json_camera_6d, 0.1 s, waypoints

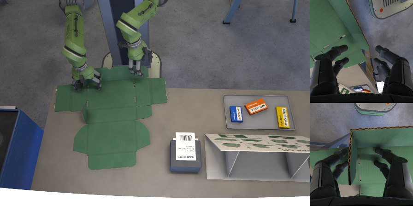R -310 -85 1233, 1 46 89, 100 -7 3, 65, tips 18 -41 147, 18 41 147, -18 41 147, -18 -41 146. L -57 -169 1207, 17 52 84, 42 -81 41, 66, tips 19 41 146, 18 -41 146, -18 -41 147, -18 41 147. Base. Camera 1898, 0 -45 -89
{"right": {"position": [-0.310, -0.085, 1.233], "rotation": [-0.071, -0.883, 0.464, 0.997, -0.067, 0.025], "gripper": 0.065, "thumb": [0.018, -0.041, 0.147], "index": [0.018, 0.041, 0.147], "middle": [-0.018, 0.041, 0.147], "ring": [-0.018, -0.041, 0.146]}, "left": {"position": [-0.057, -0.169, 1.207], "rotation": [-0.890, -0.284, 0.358, 0.422, -0.809, 0.409], "gripper": 0.066, "thumb": [0.019, 0.041, 0.146], "index": [0.018, -0.041, 0.146], "middle": [-0.018, -0.041, 0.147], "ring": [-0.018, 0.041, 0.147]}, "base": [0.000, 0.000, 0.000]}

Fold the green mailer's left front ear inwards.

{"right": {"position": [-0.311, -0.080, 1.248], "rotation": [-0.070, -0.889, 0.452, 0.998, -0.064, 0.030], "gripper": 0.068, "thumb": [0.018, -0.041, 0.147], "index": [0.018, 0.043, 0.149], "middle": [-0.018, 0.044, 0.147], "ring": [-0.018, -0.038, 0.147]}, "left": {"position": [-0.056, -0.148, 1.229], "rotation": [-0.887, -0.328, 0.326, 0.445, -0.797, 0.408], "gripper": 0.066, "thumb": [0.019, 0.041, 0.146], "index": [0.018, -0.041, 0.146], "middle": [-0.018, -0.041, 0.147], "ring": [-0.018, 0.041, 0.146]}, "base": [0.000, 0.000, 0.000]}
